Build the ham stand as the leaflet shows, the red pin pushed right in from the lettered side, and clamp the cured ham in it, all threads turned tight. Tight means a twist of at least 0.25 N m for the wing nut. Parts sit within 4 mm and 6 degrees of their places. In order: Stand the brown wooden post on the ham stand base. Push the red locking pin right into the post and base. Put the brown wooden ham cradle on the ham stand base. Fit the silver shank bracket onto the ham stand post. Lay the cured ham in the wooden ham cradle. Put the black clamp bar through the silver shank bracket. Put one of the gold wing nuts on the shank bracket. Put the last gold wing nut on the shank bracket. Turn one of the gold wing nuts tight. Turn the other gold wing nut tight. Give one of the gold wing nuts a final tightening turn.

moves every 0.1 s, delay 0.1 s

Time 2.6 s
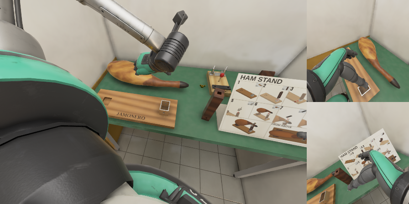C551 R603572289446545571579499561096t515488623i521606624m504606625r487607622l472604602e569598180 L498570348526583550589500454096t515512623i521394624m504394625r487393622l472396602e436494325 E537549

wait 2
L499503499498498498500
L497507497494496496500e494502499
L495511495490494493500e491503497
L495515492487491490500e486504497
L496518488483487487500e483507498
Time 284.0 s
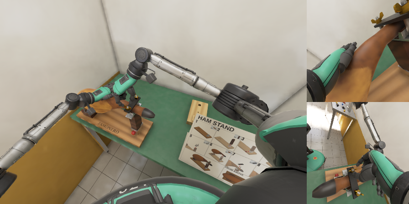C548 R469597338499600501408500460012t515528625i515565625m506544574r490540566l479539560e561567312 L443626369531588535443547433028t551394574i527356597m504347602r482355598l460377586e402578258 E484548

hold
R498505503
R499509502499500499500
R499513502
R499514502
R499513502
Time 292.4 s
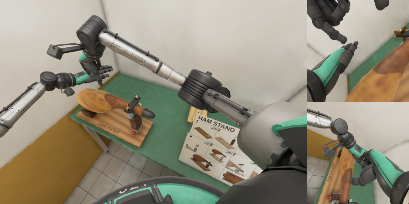C548 R438575352500600499427501568043t515507624i515587625m507544574r490540566l479539559e532557314 L430603374531588535442547433030t556396574i527356597m504347602r482355598l460377586e396567260 E484548

hold
hold
hold
hold
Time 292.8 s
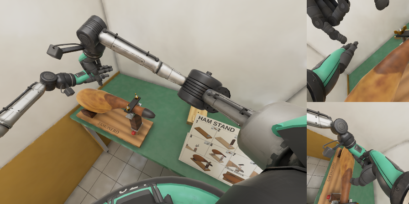C548 R438575352500600499427501568043t515507624i515587625m507544574r490540566l479539559e532557314 L430603374531588535442547433030t556396574i527356597m504347602r482355598l460377586e396567260 E484548

done
